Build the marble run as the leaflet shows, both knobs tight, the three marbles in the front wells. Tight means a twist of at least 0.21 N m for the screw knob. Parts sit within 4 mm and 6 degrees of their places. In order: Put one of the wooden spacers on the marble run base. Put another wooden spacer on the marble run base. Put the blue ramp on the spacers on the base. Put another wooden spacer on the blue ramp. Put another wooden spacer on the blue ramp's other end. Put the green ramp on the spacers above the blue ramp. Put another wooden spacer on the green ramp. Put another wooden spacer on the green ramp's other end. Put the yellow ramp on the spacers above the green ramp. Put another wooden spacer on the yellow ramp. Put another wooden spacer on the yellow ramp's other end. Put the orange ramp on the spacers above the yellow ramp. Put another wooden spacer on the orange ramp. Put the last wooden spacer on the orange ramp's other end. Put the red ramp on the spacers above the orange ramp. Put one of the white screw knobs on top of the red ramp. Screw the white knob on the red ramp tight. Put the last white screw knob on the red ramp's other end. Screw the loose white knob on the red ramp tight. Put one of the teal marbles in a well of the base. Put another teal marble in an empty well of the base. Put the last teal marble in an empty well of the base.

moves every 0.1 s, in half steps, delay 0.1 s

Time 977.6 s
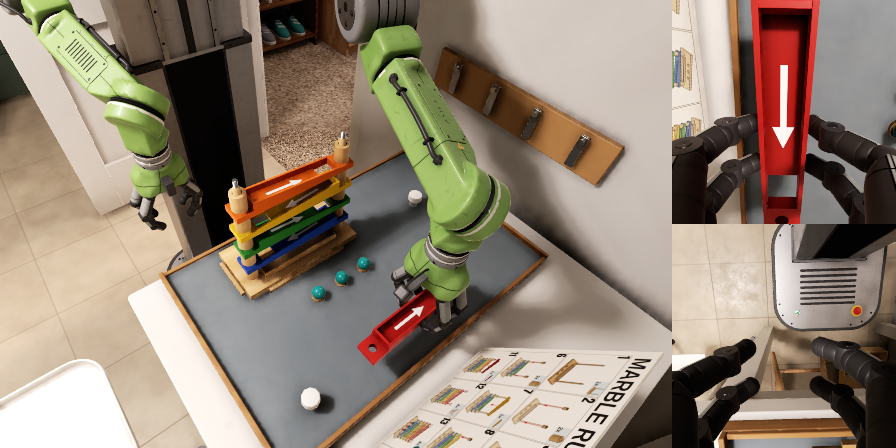C549 R428657390495600507579500561044t518470646i518530647m482530646r482470647e378569436 L545649336500600500436500577031t518522646i518476646m482476646r482523646e518558403

hold
R499498502 L497494503498502499500
L489482503498514499500
L476468506500530500500
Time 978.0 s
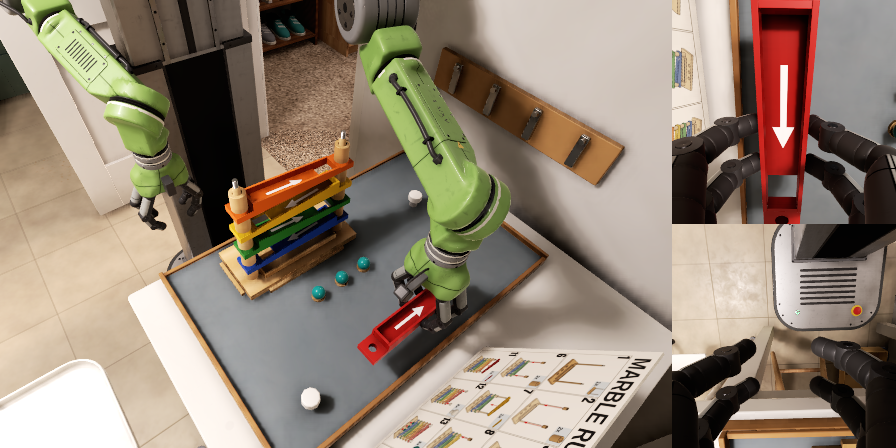C549 R428657390495600507579500561044t518470646i518530647m482530646r482470647e378569436 L545648336500600500437500577031t518522646i518476646m482476646r482523646e518558403

L461452506500546500500
L452442507500558500500
L452438507500564500500
L456438508502566501500
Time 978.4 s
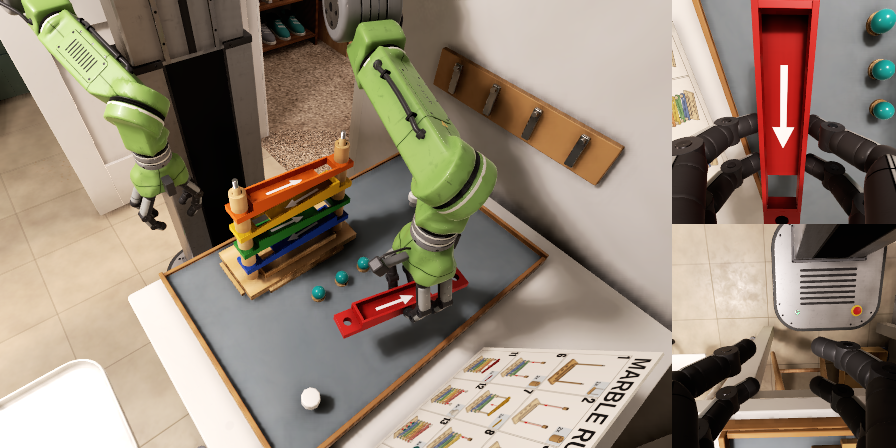C549 R428657390495600507579500561044t518470646i518530647m482530646r482470647e378569436 L537639337501600499464501593031t518522646i518476646m482476646r482523646e512561409

L464444509502568501500
L473448509501568502500
L478450511501566502500
L477446514500566500500
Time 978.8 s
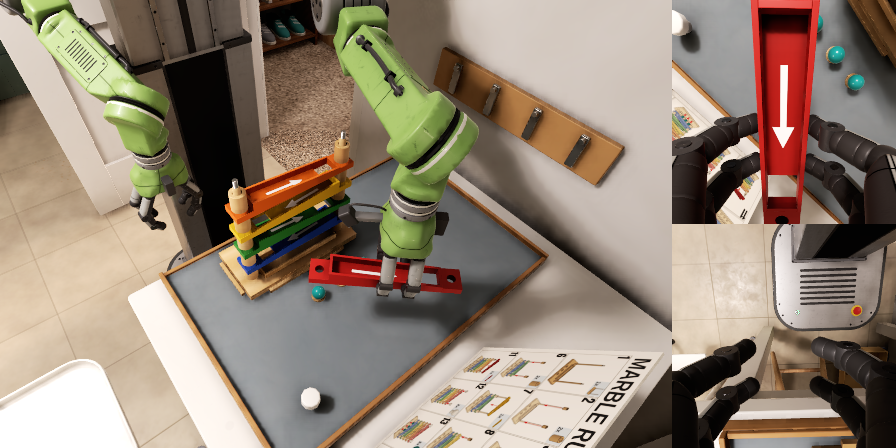C549 R428657390495600507579500561044t518470646i518530647m482530646r482470647e378569436 L529627339500600499513500599031t518522646i518476646m482476646r482523646e508560413

L468436526500566500500
L457424536502566501500
L451416542502566501500
L448416546502566501500
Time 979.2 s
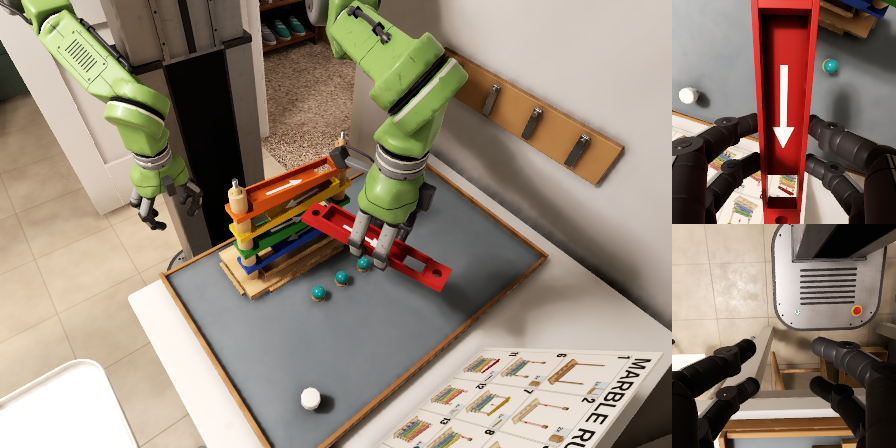C549 R428657390495600507579500561044t518470646i518530647m482530646r482470647e378569436 L522614343500600499559501581031t518522646i518476646m482476646r482523646e505559419

L450426544502564501500
L453440541502566501500
L458458538502566501500
L461472535502566501500
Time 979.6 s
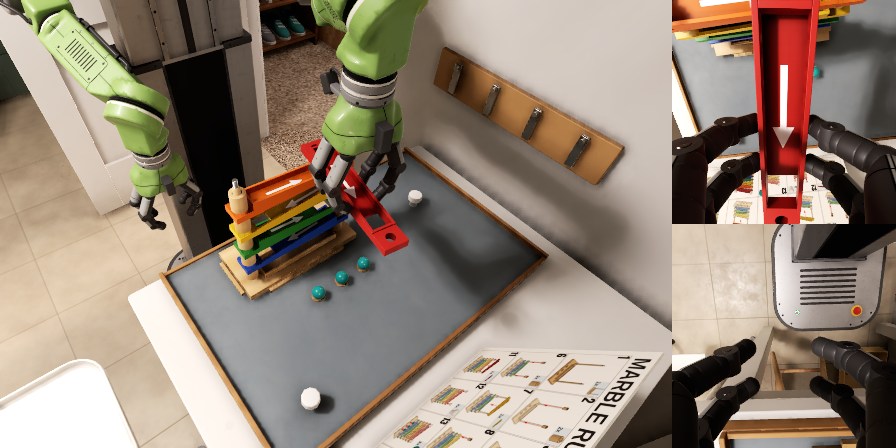C549 R428657390495600507579500561044t518470646i518530647m482530646r482470647e378569436 L512598353501600499590500543031t518522646i518476646m482476646r482523646e500556427

L462482533502566501500
L464490533502566501500
L464496532502566501500
L466498532502566501500
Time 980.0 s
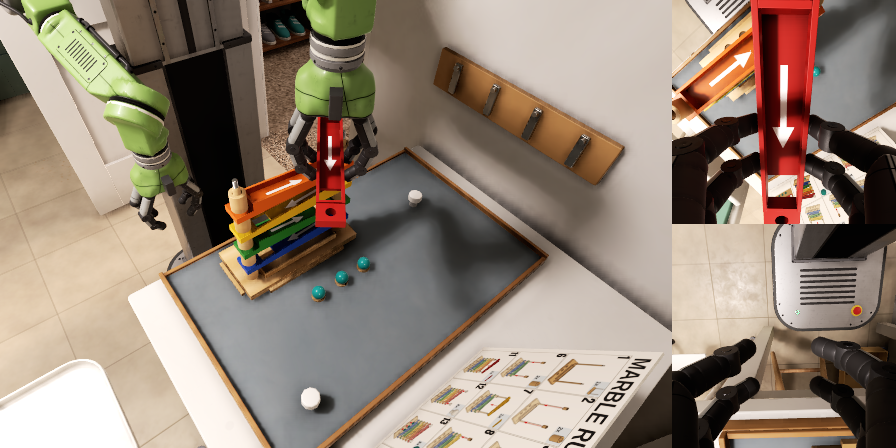C549 R428657390495600507579500561044t518470646i518530647m482530646r482470647e378569436 L503593360500600499600499494031t518522646i518476646m482476646r482523646e497556433

L466500532502566501500
L467502530502564501500
L467504530500562500500
L464506532500558500500
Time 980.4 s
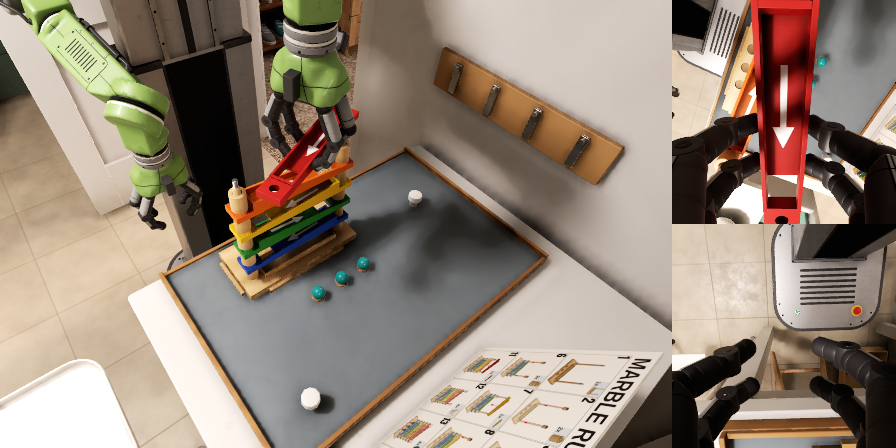C549 R428657390495600507579500561044t518470646i518530647m482530646r482470647e378569436 L496593366500600499585499447031t518522646i518476646m482476646r482523646e495558439

L467514530502544501500e494506528
L468518524502526501500e495504524
L481512515e498502514
L494504507500502500500e501500504
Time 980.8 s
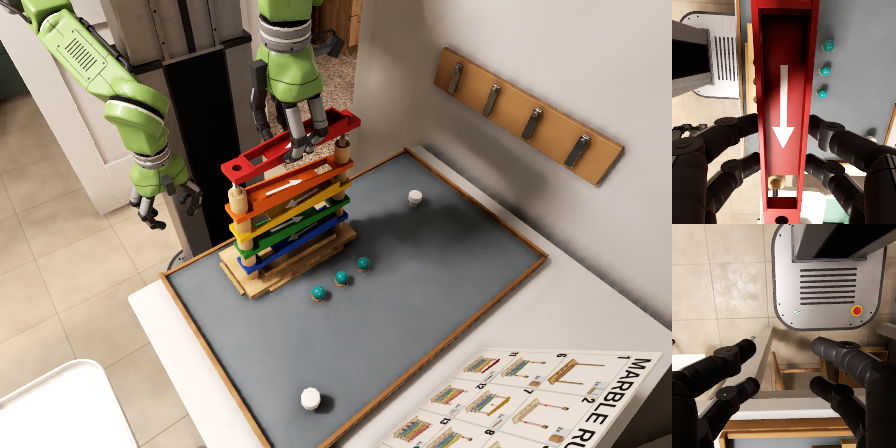C549 R428657390495600507579500561044t518470646i518530647m482530646r482470647e378569436 L488596372500600499563499422031t518522646i518476646m482476646r482523646e494560444

Le500498500
hold
hold
hold
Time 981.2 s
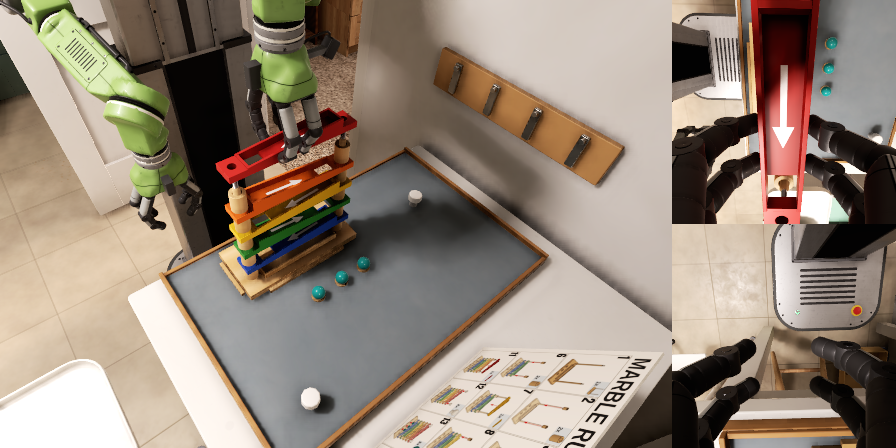C549 R428657390495600507579500561044t518470646i518530647m482530646r482470647e378569436 L487596373500600499562499421031t518522646i518476646m482476646r482523646e494560445

L502502499
L501506496502502501500
L502508494
L501508496
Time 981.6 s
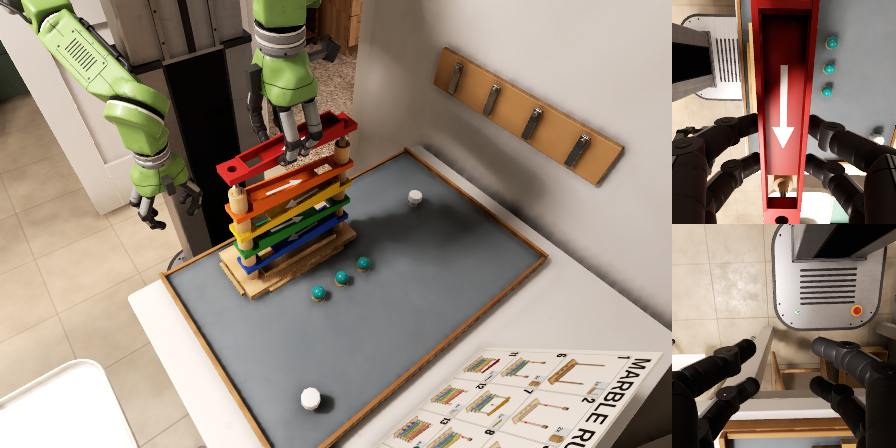C549 R428657390495600507579500561044t518470646i518530647m482530646r482470647e378569436 L488597372500600500561500421031t518522646i518476646m482476646r482523646e494560445

L502510501
Re500502500 L501510502e501498504
L499510502e501496504
L499508502
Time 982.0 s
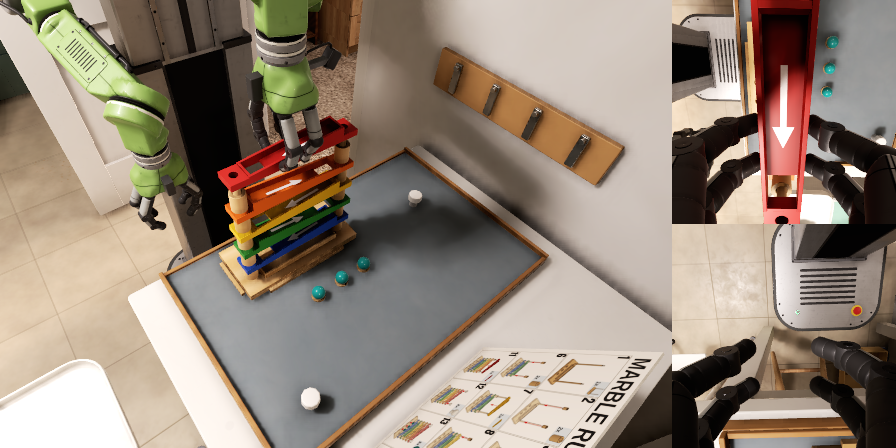C549 R428657390495600507579500561044t518470646i518530647m482530646r482470647e378569436 L488600372500600500561500421031t518522646i518476646m482476646r482523646e494561445

hold
L502500501
hold
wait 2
L499510502r500475491
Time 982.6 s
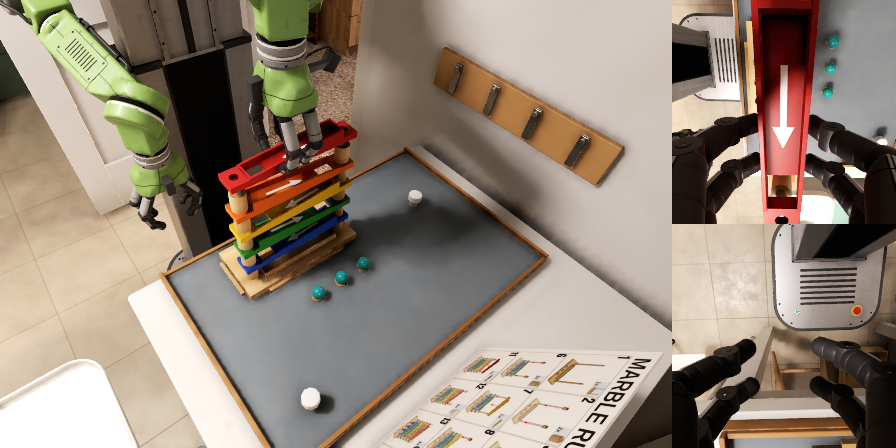C549 R428657390495600507579500561044t518470646i518530647m482530646r482470647e378569436 L488601372500600500561500421031t518522646i518476646m482476646r482523646e494561445

L499520502
L500522500e501504504
L500518500t500485495i500523492m500521493r500481494e501500504
L501512502t500495498i500508498m500508498r500493498e499502504
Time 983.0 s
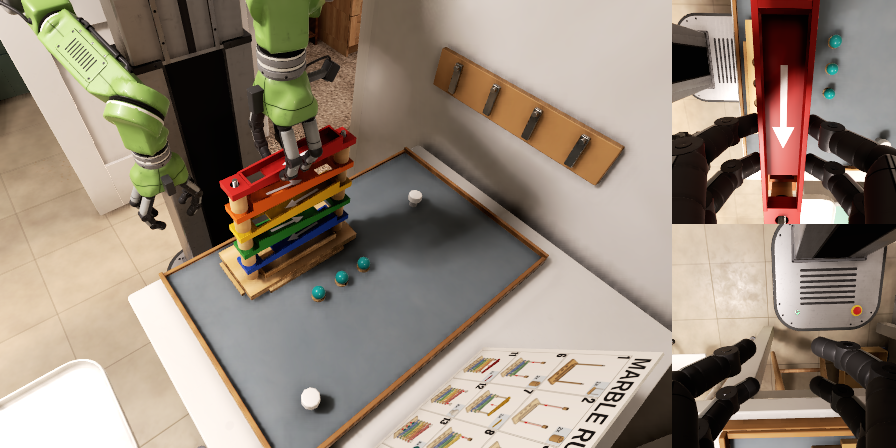C549 R428657390495600507579500561044t518470646i518530647m482530646r482470647e378569436 L488604372500600500561500421031t518522646i518476646m482476646r482523646e494562445

Lt500501500i500499500m500499500r500501500
Lt500501500m500499500r500501500
L500500500t500501500i500498500m500498500r500501500
Lt500502500i500498500m500498500r500502500
Lt500506500i500495500m500495500r500505500
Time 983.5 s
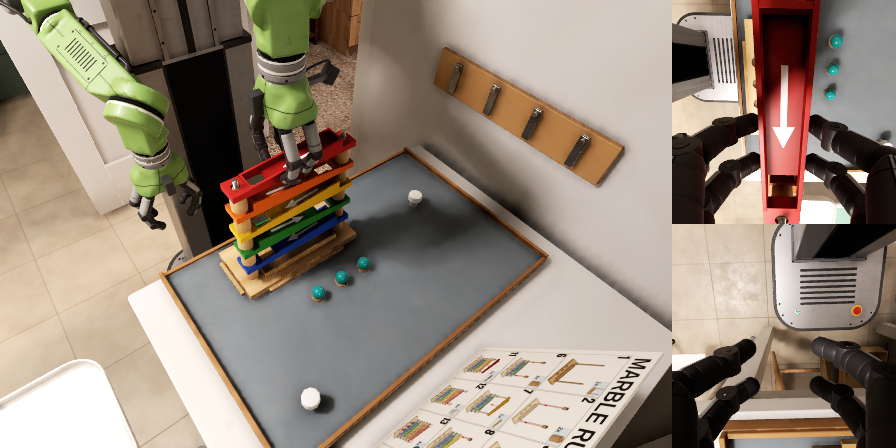C549 R428657390495600507579500561044t518470646i518530647m482530646r482470647e378569436 L488605372500600500561500421035t518525647i518473646m482474646r482525646e494563446

Lr500505500
Li500497500m500497500
hold
hold
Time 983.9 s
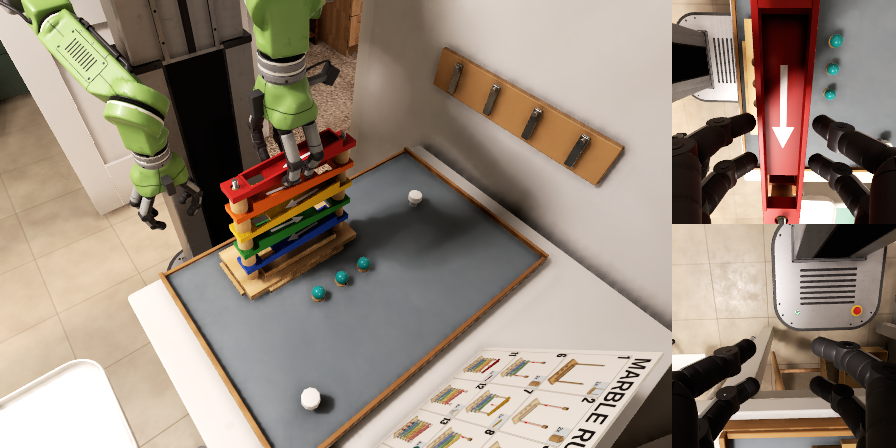C549 R428657390495600507579500561044t518470646i518530647m482530646r482470647e378569436 L488605372500600500561500421046t518531647i518469646m482469646r482530646e494563446

hold
L506476502500498500500
L515454498500494500500
L546456490500484500500t500496499i500506499m500505499r500495499
L581472485500472500500t500499500i500501500m500501500r500499500
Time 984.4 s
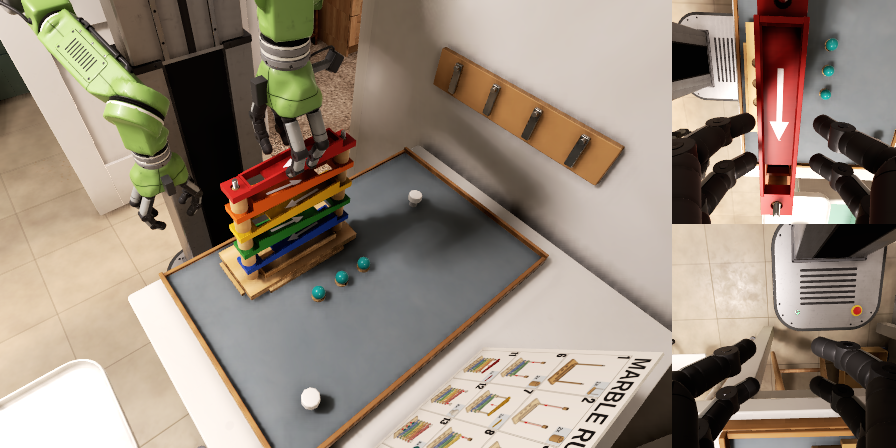C549 R428657390495600507579500561044t518470646i518530647m482530646r482470647e378569436 L490599371500600500564500423046t518531647i518469646m482469646r482530646e494560445

L599482482500464500500t500497500i500505500m500505500r500496500
L602488483500462500500t500501501i500498501m500498501r500502501
L596502490501462498500t500501500
L587512500501462498500
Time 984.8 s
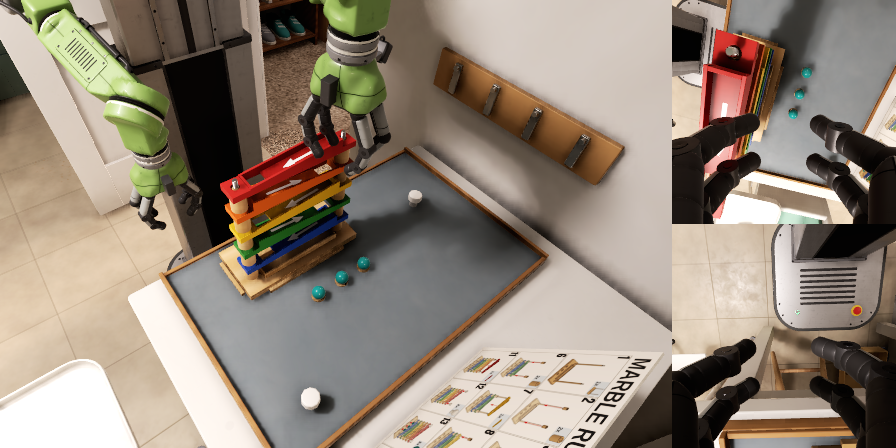C549 R428657390495600507579500561044t518470646i518530647m482530646r482470647e378569436 L511596368499600501582501442041t518529647i518472647m482472647r482528646e498556441

L576524511499462498500i500499500m500499500
L565536520498462499500
L555548532498462499500
L549556539499462498500
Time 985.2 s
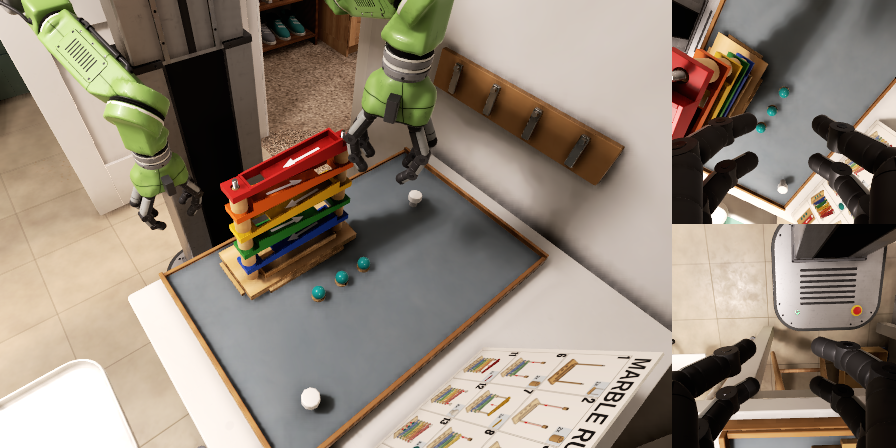C549 R428657390495600507579500561044t518470646i518530647m482530646r482470647e378569436 L527603370499600500595501468044t518530646i518470647m482470647r482530647e502558440

L544564542499464498500
L544566543498464499500
L543568545500462500500
L544566543501462498500
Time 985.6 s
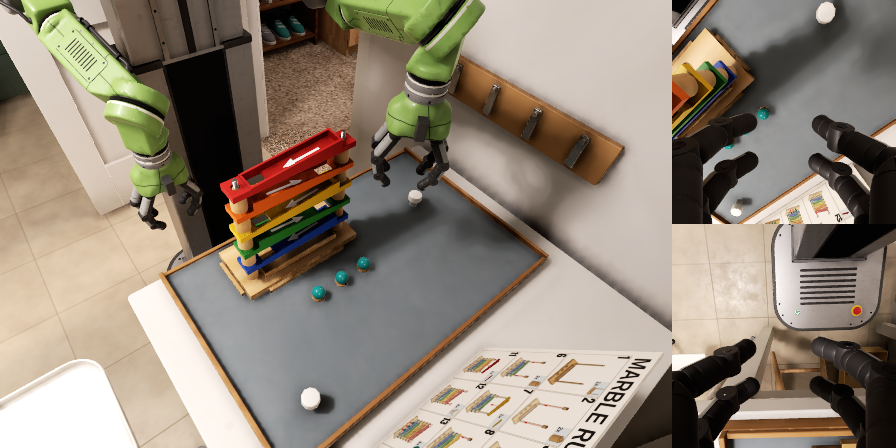C549 R428657390495600507579500561044t518470646i518530647m482530646r482470647e378569436 L537616380499600499600501496044t518530646i518470647m482470647r482530647e502565447

L546566544501462498500
L548564545502462499500
L545560548502462499500
L540556551501462498500e497522518
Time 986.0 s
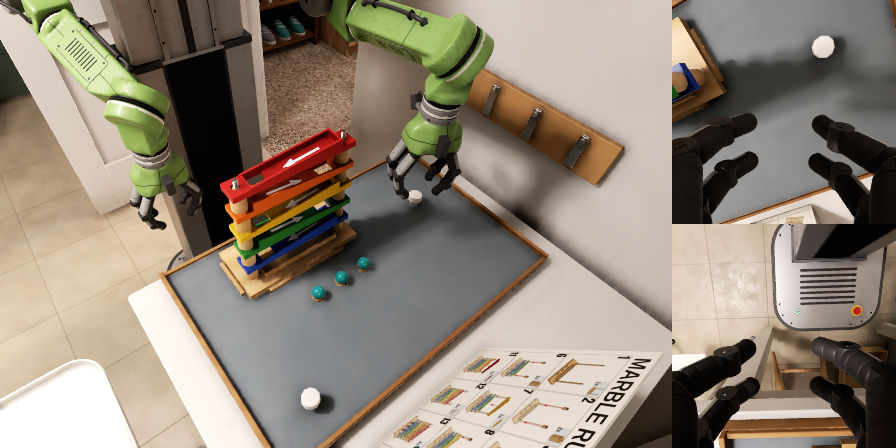C549 R428657390495600507579500561044t518470646i518530647m482530646r482470647e378569436 L547631389499600500597501524044t518530646i518470647m482470647r482530647e502570451

L534550555501464498500e492520521
Re499502502 L529546560501464498500e488518521
L525544559498464499500
L520546553498468499500
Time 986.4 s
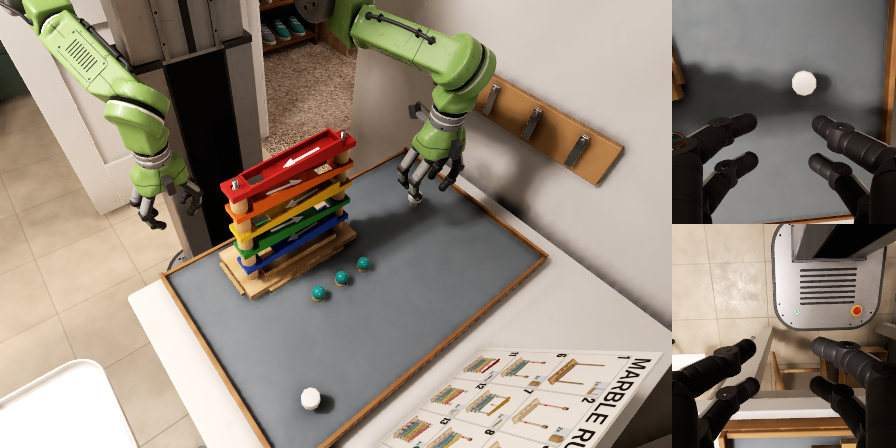C549 R428657390495600507579500561044t518470646i518530647m482530646r482470647e378569436 L554642401500600500587500550044t518530646i518470647m482470647r482530647e500574455

L515546535501478498500
L508542517501490498500
L503526505501496498500
L499510502
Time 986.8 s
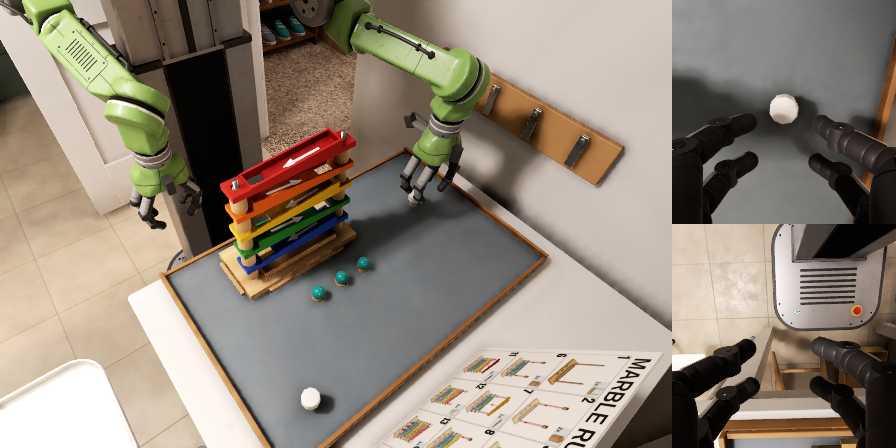C549 R428657391495600507579500561044t518470646i518530647m482530646r482470647e378569436 L557651408500600500579500562044t518530646i518470647m482470647r482530647e499576457

hold
hold
L498514499
L498530499
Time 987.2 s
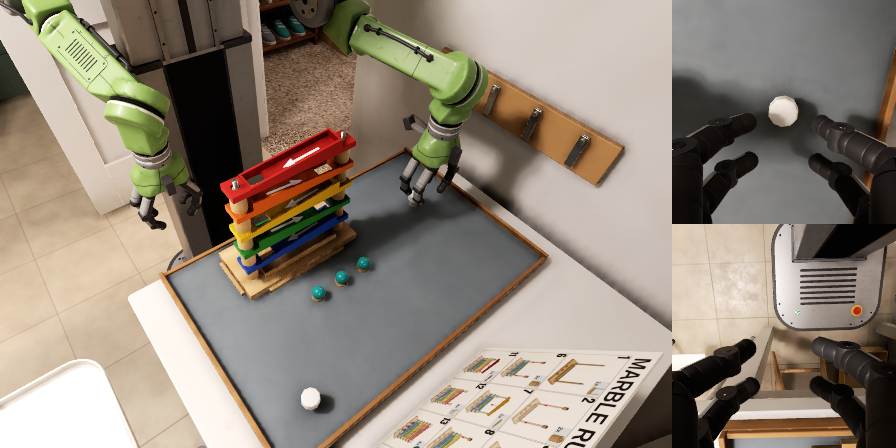C549 R428657390495600507579500561044t518470646i518530647m482530646r482470647e378569436 L557652408500600500578500562044t518530646i518470647m482470647r482530647e499577457

L498536499
L500534500
L500520500500502500500
hold
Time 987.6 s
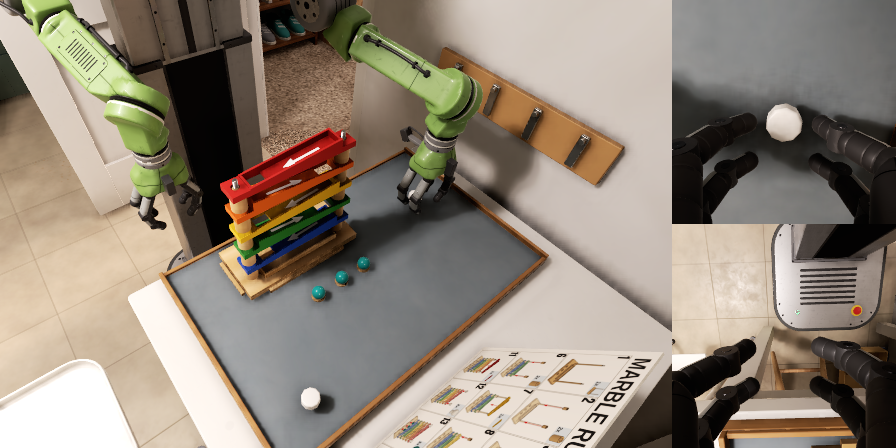C549 R428657390495600507579500561044t518470646i518530647m482530646r482470647e378569436 L557659408500600500579500562044t518530646i518470647m482470647r482530647e500578456

hold
Lt500498500i500503500m500503500r500497500
Lt500492500i500509500m500509500r500491500
Lt500489500i500513500m500512500r500488500
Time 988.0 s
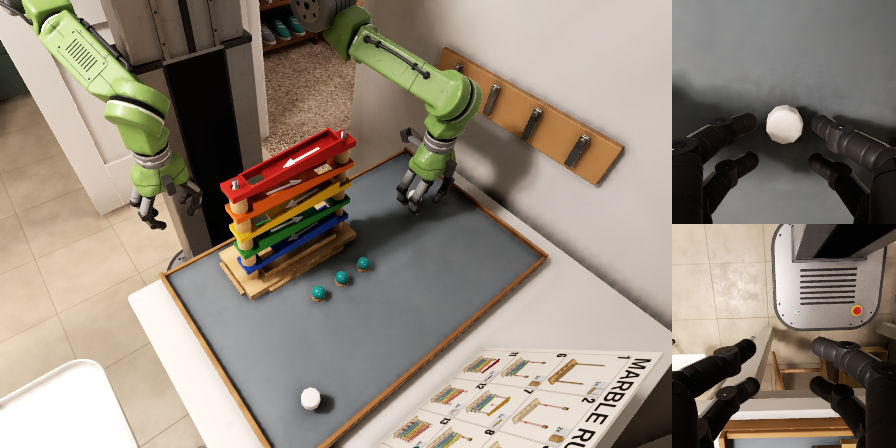C549 R428657391495600507579500561044t518470646i518530647m482530646r482470647e378569436 L557660408500600500579500561041t518529646i518471647m482471647r482529647e500578456

Lt500488500i500513500m500512500r500488500
Lt500497500i500502499m500502499r500498499
Lt500496498i500509496m500507497r500493497
Lt500491496i500517493m500513495r500488495
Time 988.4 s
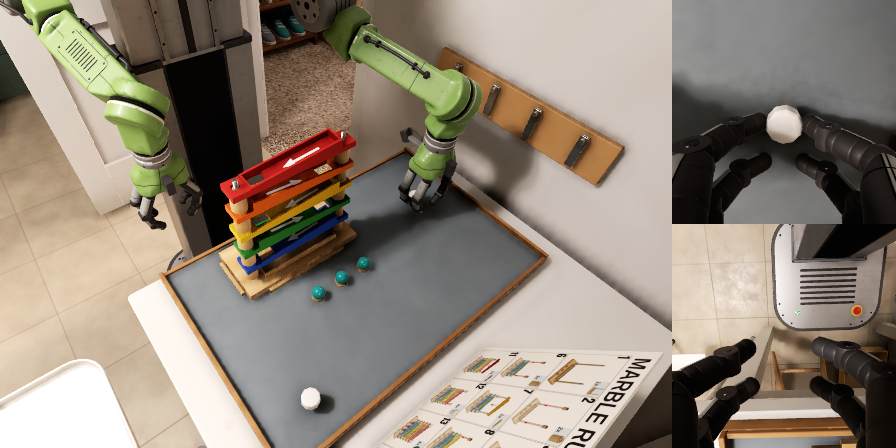C549 R428657390495600507579500561044t518470646i518530647m482530646r482470647e378569436 L557659408500600500579500561026t518521647i518479647m482482646r482518646e500578456

Lt500487495i500520492m500517493r500483493
Lt500487495m500512495r500488495
Lt500484495i500520493m500508497r500492497
hold
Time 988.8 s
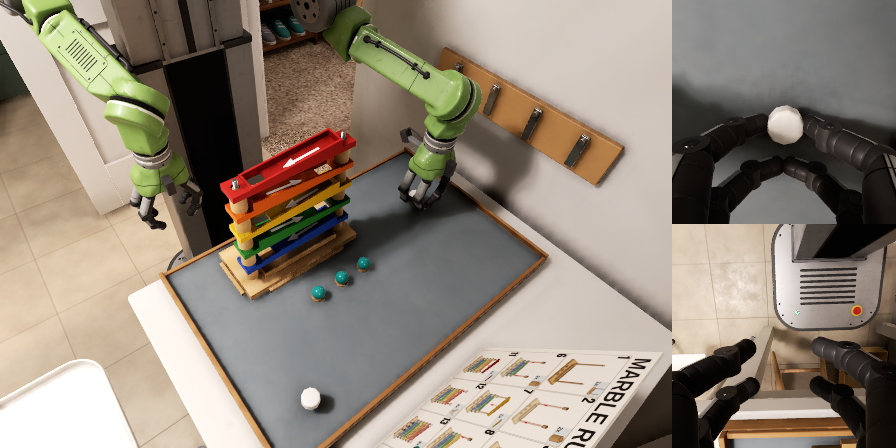C549 R428657390495600507579500561044t518470646i518530647m482530646r482470647e378569436 L557660408500600500579500561023t518520646i518481646m482494641r482506641e500578456

Lt500485495
Li500522492
L500496500
L500474500
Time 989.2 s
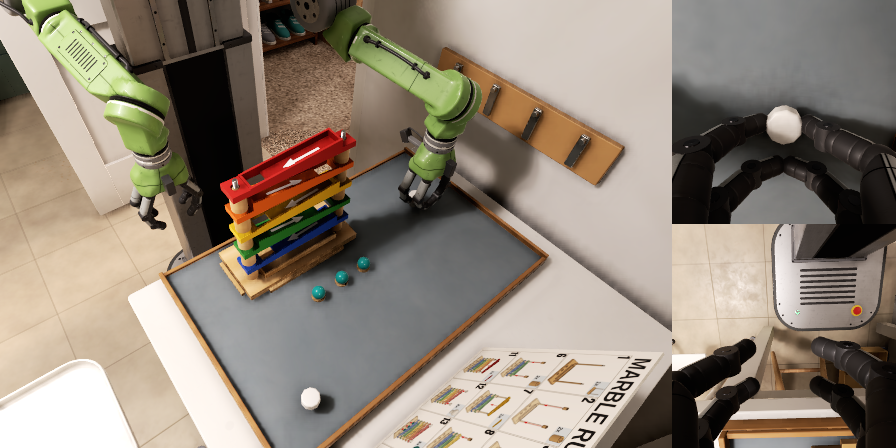C549 R428657390495600507579500561044t518470646i518530647m482530646r482470647e378569436 L557660408500600500579500561023t518519647i518481647m482494642r482506642e500578456

L499450496500496500500
L496432476501484502500
L492424454505470505500
L490426433507456506500
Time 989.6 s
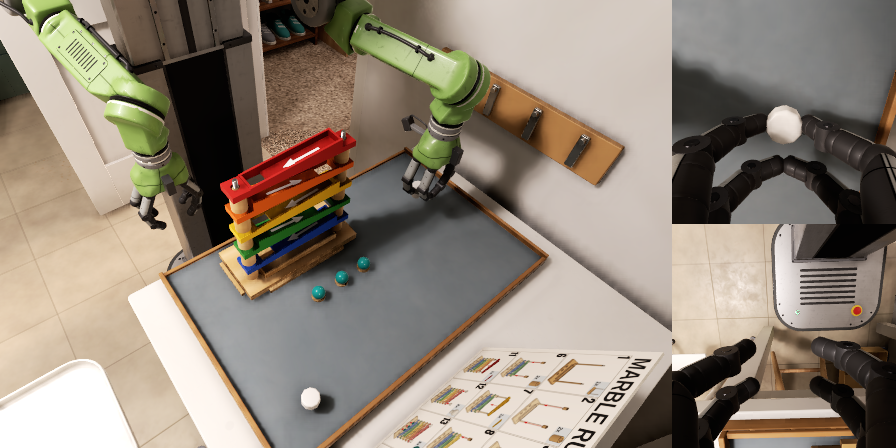C549 R428657391495600507579500561044t518470646i518530647m482530646r482470647e378569436 L556648405499600501574500568023t518519647i518481647m482494642r482506642e500576456

L487430420506446508500
L482430416506442510500
L475428420504440509500
L466426430502440507500
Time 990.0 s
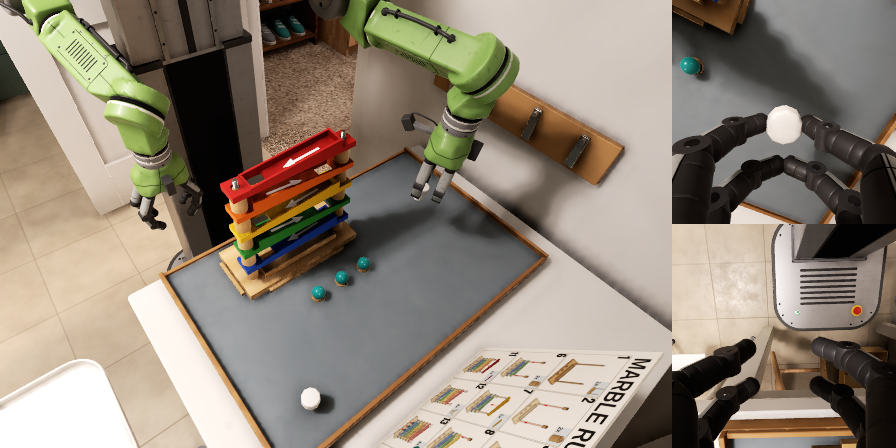C549 R428657390495600507579500561044t518470646i518530647m482530646r482470647e378569436 L553633388493600503542500591023t518519647i518481647m482494642r482506642e507568446

L455422440501442504500
L443420453499444502500
L431422464501444498500e479468502
L424424477501448496500e475484509
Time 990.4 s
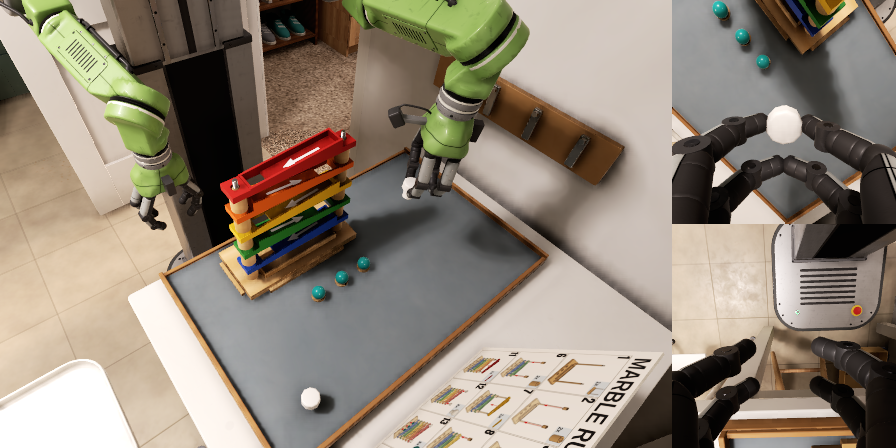C549 R428657390495600507579500561044t518470646i518530647m482530646r482470647e378569436 L542616375491600500500500600023t518519647i518481647m482494642r482506642e508559440

L421426484500450494500e474490511
L420428488502450494500e475490508
L416428487504450495500e480484498
L411438485504448495500e480480497
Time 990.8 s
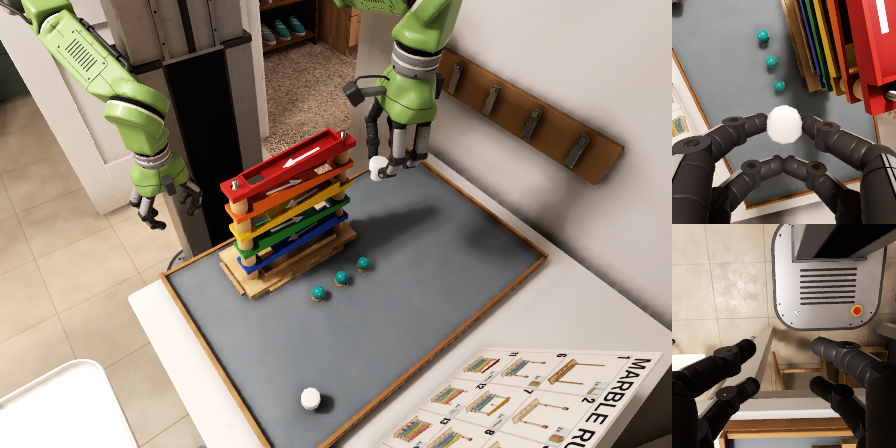C549 R428657390495600507579500561044t518470646i518530647m482530646r482470647e378569436 L525600372496600498463500593023t518519647i518481647m482494642r482506642e502556443

Re501498498 L406450486503442497500e479482494
L399468488502436501500e481494493
L394482491502434501500e479500492
L393490495500436500500e479498494
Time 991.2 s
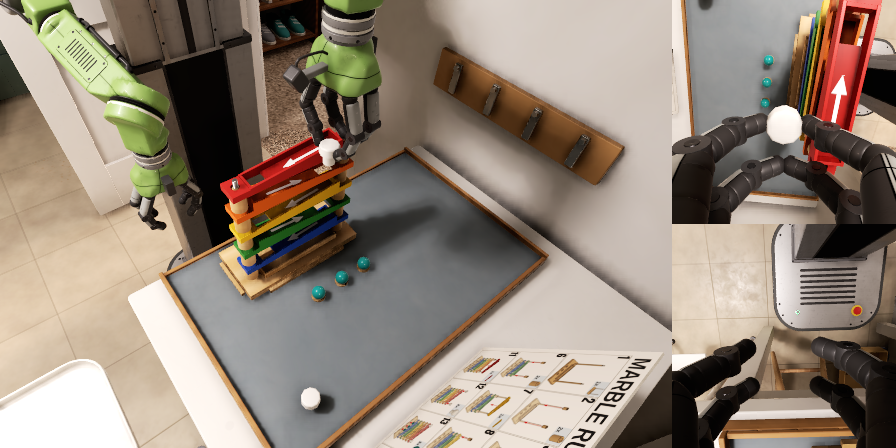C549 R428657390495600507579500561044t518470646i518530647m482530646r482470647e378569436 L504591368500600499427500568022t518519647i518481647m482494642r482506642e497553442

L393496497499440502500e477498494
L396502500501444502500e478500490
L405506498502452501500e477500485
L427512494502468501500e482502484
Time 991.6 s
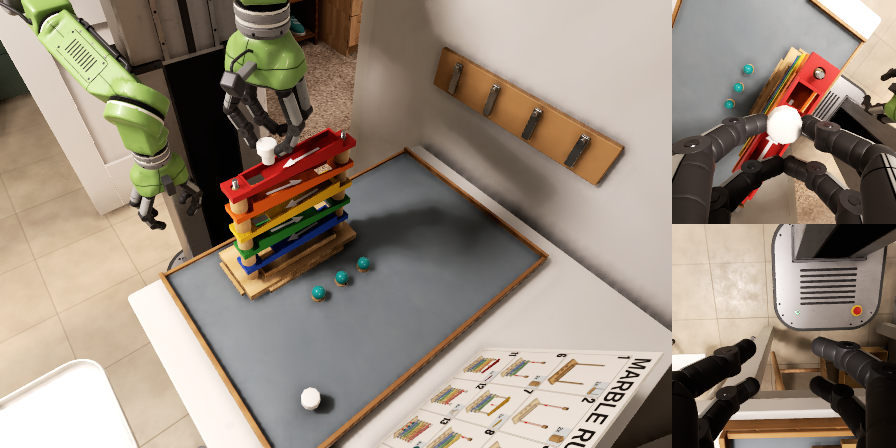C549 R428657390495600507579500561044t518470646i518530647m482530646r482470647e378569436 L481590368501600500405501531022t518519647i518481647m482494642r482506642e492553440

L451518490501484502500
L477512494499494502500
L494504498
hold
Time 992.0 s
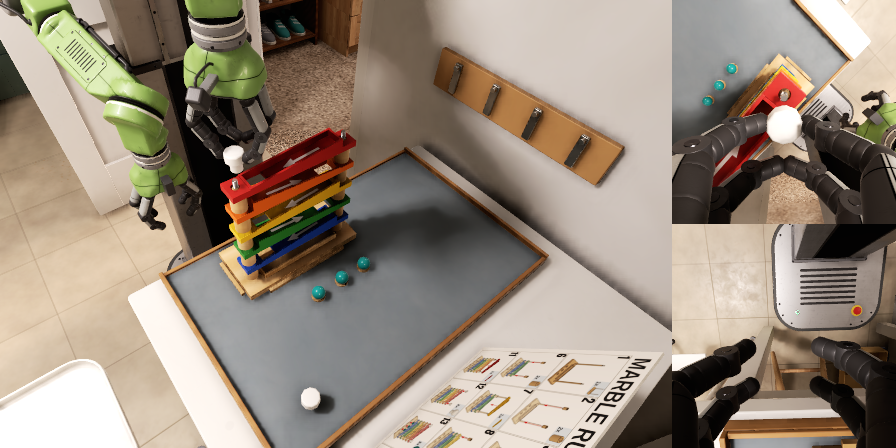C549 R428657390495600507579500561044t518470646i518530647m482530646r482470647e378569436 L472593366501600501402501520022t518519647i518481647m482494642r482506642e489553437

hold
hold
hold
L502500501
L504500501
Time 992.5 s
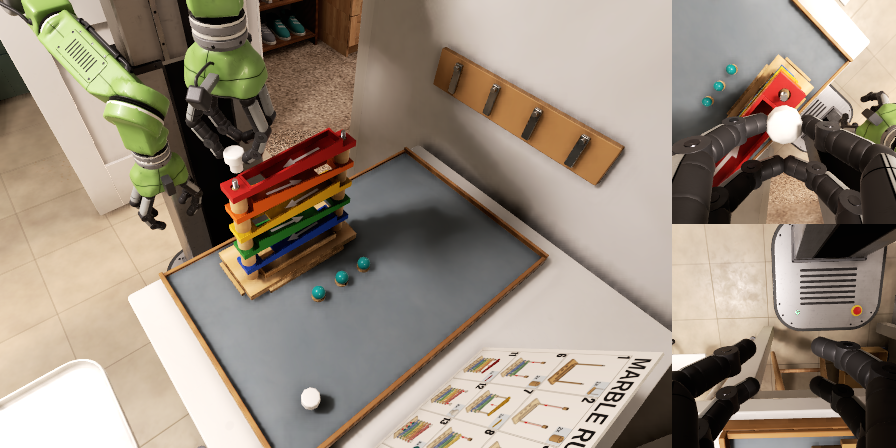C549 R428657390495600507579500561044t518470646i518530647m482530646r482470647e378569436 L472593366500600500402500521022t518519647i518481647m482494642r482506642e489553437

hold
hold
hold
L501498498
L498500493
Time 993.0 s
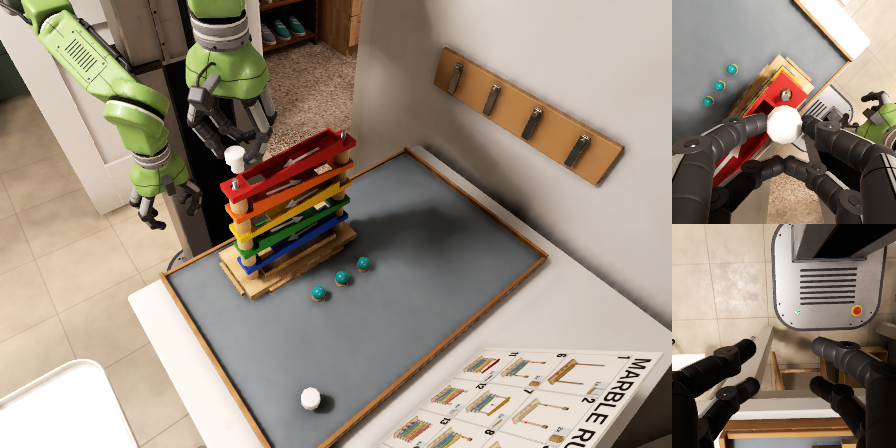C549 R428657390495600507579500561044t518470646i518530647m482530646r482470647e378569436 L472593366500600500402500521022t518519647i518481647m482494642r482506642e489553437

L498500491
L498500491
L499500489
L498502491
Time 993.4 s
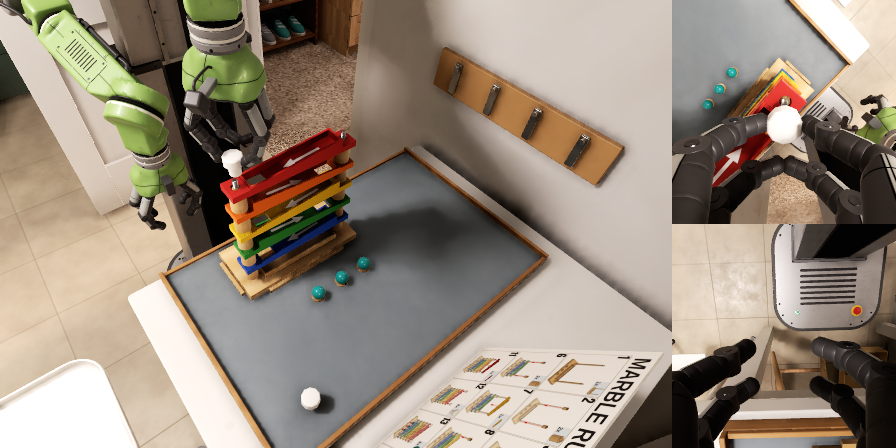C549 R428657390495600507579500561044t518470646i518530647m482530646r482470647e378569436 L472593364500600500402500521022t518519647i518481647m482494642r482506642e489553435

L500504494499500502500
L500508500
L501510502
L499510502500500500500
